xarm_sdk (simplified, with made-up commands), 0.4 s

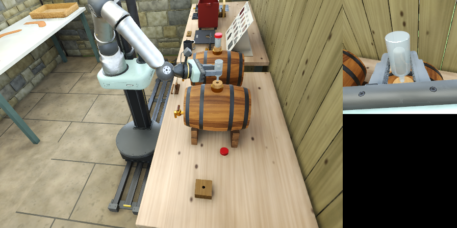R 302 611 376, -34 93 -17, 94 34 0, 32. Base. Camera 1079 591 868, -70 -18 -69, -16 98 -10
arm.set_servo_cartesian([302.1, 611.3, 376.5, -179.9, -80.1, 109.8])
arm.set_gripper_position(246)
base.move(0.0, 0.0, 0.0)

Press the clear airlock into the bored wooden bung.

arm.set_servo_cartesian([303.0, 611.8, 372.2, -180.1, -80.0, 110.0])
arm.set_gripper_position(168)
